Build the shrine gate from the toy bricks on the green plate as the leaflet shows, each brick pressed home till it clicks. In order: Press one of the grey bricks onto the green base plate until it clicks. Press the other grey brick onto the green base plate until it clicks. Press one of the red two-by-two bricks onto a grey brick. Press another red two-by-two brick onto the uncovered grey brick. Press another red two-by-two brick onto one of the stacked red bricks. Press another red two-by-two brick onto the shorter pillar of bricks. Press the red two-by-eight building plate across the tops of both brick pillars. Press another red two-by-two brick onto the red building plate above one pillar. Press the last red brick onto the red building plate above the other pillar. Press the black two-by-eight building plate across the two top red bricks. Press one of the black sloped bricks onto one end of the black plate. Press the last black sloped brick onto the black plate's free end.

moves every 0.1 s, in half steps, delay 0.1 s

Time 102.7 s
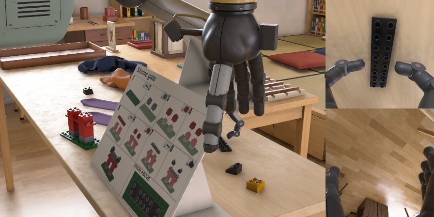C518 R522553402500600500542500591126t500425645i523574647m500574647r477574647e463444371 L542633578500600500598500517041t500530629i523398629m500471631r477398629e477523577

L497516501i500501500m500503499r500500501
Lt500495498i500502502m500508497r500504503
L496502500t500502501i500498498m500500501r500500499
Lt500498500i500499499m500504500r500501500
Lt500501501i500498498m500499502r500498498
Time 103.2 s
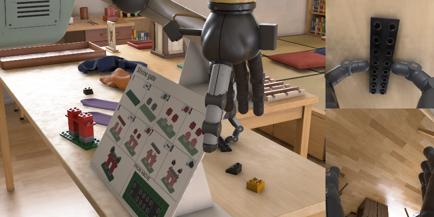C518 R522553402501600500542500591126t500425645i523574647m500574647r477574647e463444371 L542636578500600500598500517031t500526628i523399631m500477629r477399630e478526572

Lt500497501m500504501
Lt500496501
Lt500496501m500504501
Lt500499500m500502500r500500501
Lt500495498i500501501m500509496r500502502
Lt500491495i500504503m500516492r500506505
Lt500490495i500507506m500517491r500506505
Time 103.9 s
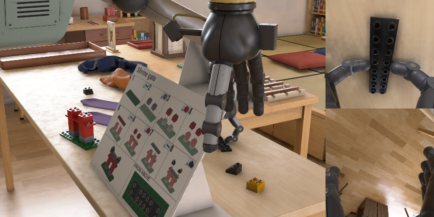C518 R522553402500600500542500591126t500425645i523574647m500574647r477574647e463444371 L542636578500600500598500517027t500524629i523399631m500479630r477397629e478526572

Lt500490496r500506505
Lt500489495i500506505m500517492r500506505
Li500508506r500506505
Li500509507r500506505
hold
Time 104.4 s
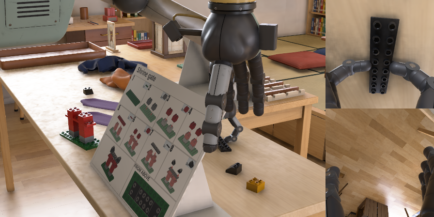C518 R522553402500600500542500591126t500425645i523574647m500574647r477574647e463444371 L541636578499600500598501517025t500523628i523402633m500480630r477402633e478526571

Li500508506r500506505
L501500503
L501496503r500507505
L496490502500498496500i500507505r500507505
L489484502499496497500
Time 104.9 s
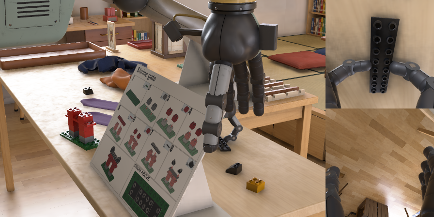C518 R522553402500600500542500591126t500425645i523574647m500574647r477574647e463444371 L541635578499600500598501517025t500523629i523405636m500480630r477405636e478525572

L478476505499492497500r500505503
L463468505499488497500i500503502r500504502
L442462508499488497500
L420460510501488498500i500502501r500505503
L404460512500488500500r500506503
